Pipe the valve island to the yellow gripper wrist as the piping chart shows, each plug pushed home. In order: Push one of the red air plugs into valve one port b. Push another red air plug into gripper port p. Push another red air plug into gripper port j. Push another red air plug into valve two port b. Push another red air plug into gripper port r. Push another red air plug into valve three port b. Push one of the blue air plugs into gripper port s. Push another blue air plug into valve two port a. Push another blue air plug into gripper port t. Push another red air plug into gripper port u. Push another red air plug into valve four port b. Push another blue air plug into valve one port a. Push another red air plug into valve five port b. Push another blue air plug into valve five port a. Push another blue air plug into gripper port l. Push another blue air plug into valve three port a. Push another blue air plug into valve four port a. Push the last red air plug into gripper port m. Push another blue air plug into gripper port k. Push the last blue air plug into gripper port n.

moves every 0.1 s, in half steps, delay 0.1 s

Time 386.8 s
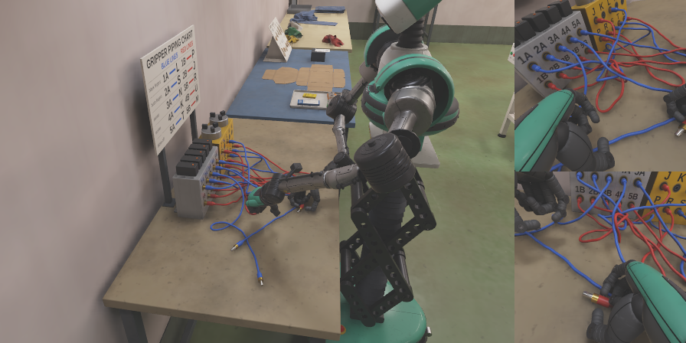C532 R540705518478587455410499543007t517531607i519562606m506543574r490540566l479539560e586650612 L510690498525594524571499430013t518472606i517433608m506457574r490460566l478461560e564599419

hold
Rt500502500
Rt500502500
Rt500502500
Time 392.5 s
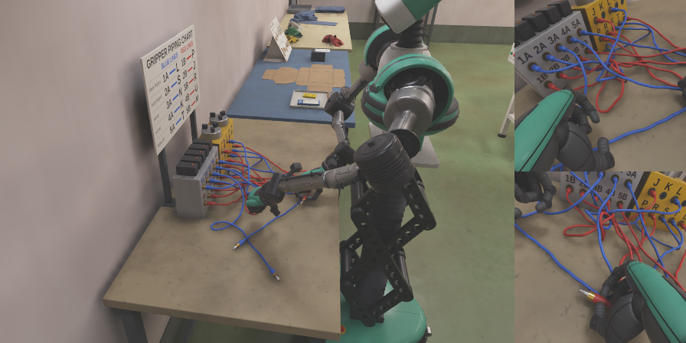C532 R546697529486594470410500544000t518538606i518560607m506544563r490541557l478541551e585647617 L510690498525594524571499430013t518472606i517433608m506457574r490460566l478461560e564599419

R495432527498508500500t501513492i502488493m500501499r499502499e494486522
R483432538496518501500t502515491i503486492m500501500e495486524
R468440555492530500500t502517489i504484490e504486528
R457450568488538500500t502519487i504482488e511488533
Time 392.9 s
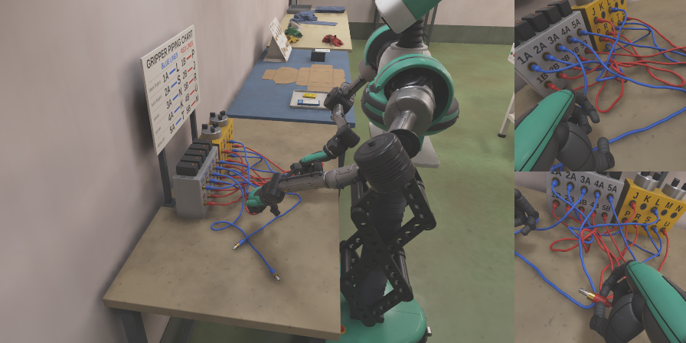C532 R543685536482593469415501552000t518538606i519560607m506545562r490543556l478542551e585645623 L510690498525594524571499430013t518472606i517433608m506457574r490460566l478461560e564599419

R450454577486544503500i504481488e513488532
R449456580486546503500i504482488e512490530
R447456580487546505500t501515491i503485492m500500499r500501499e509490527
R445458580487546505500t501511494i502489494l500500499e507490523
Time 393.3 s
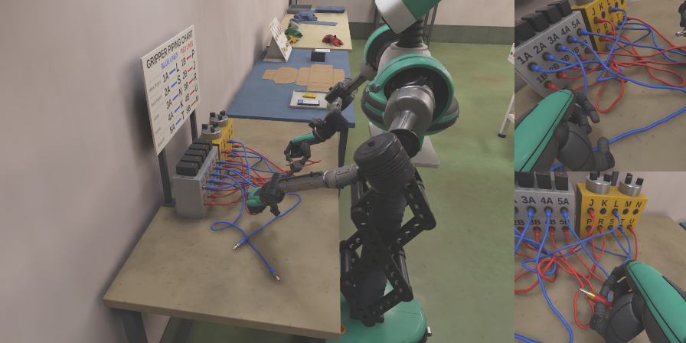C532 R532675552471590467435507576000t518538606i518560607m506545563r490543556l478542551e587642630 L510690498525594524571499430013t518472606i517433608m506457574r490460566l478461560e564599419

R445464580489546504500t501508495i502491495e506490517
R445474582491548504500e502492510
R443484583492548502500t501510494m500500501l500500501e499494504
R442492585492548500500e494498501
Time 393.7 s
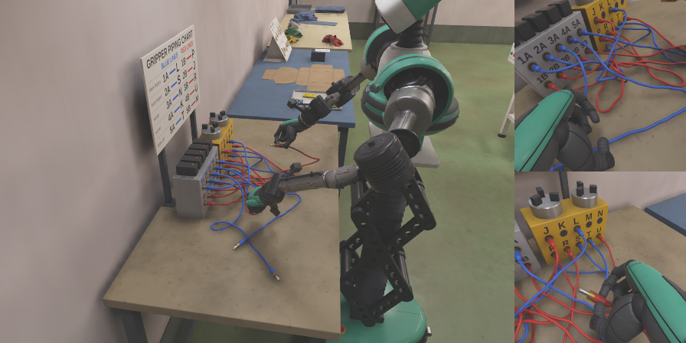C532 R520668569458586472465513593000t519537606i519560607m506545562r490543555l478542550e588640632 L510690498525594524571499430013t518472606i517433608m506457574r490460566l478461560e564599419

R440496588492550500500i501490494r500500501e489498498
R442500587492550500500l501500500e486498493
R441498583494548501500t501513492i502488493e482494489
R440500577494544501500t501515491i503486492
